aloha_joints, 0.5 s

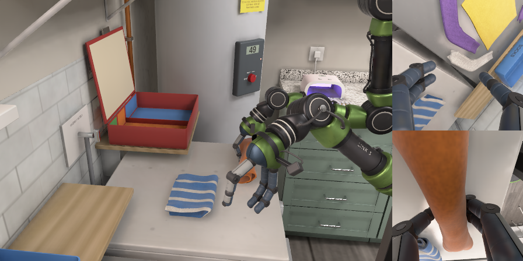R joints 0 -16 120 11 -63 -172, 430 -163 23, 2 27 -96, -100 6 0, 17, tips 0 -31 145, 12 1 147, -12 4 147. L joints -1 -13 139 -41 -69 -145, 463 324 194, 36 31 -88, 68 56 47, 69, tips 0 43 145, 12 -42 147, -12 -43 147. Torso joints 670. Base. Camera 488 916 628, 11 -90 -42, -99 -13 1
[-0.020, -0.224, 2.420, -0.710, -1.213, -2.539, 0.55, 0.000, 0.043, 0.145, 0.012, -0.042, 0.147, -0.012, -0.043, 0.147, 0.000, -0.279, 2.093, 0.198, -1.093, -3.009, 0.13, 0.000, -0.031, 0.145, 0.012, 0.001, 0.147, -0.012, 0.004, 0.147, 0.670, 0.000, 0.000, 0.000]

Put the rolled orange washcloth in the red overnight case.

[-0.020, -0.224, 2.420, -0.710, -1.213, -2.539, 0.55, 0.000, 0.043, 0.145, 0.012, -0.043, 0.147, -0.012, -0.043, 0.147, -0.005, -0.276, 2.126, 0.185, -1.127, -2.987, 0.01, 0.000, -0.024, 0.144, 0.012, -0.005, 0.144, -0.012, -0.001, 0.144, 0.670, 0.000, 0.000, 0.000]
